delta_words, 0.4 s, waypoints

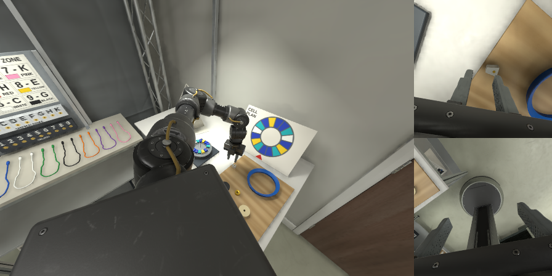R 268 387 -66, 0 100 0, 39 0 -92, 110. L 152 644 546, -1 100 0, 87 1 -49, 34. Base. Head 67 41. Camera 719, 0 66 75, 100 0 0

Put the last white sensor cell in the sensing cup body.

R left 1 L right 15 down 37 near 13 cw 1 tipright 1 B500500500
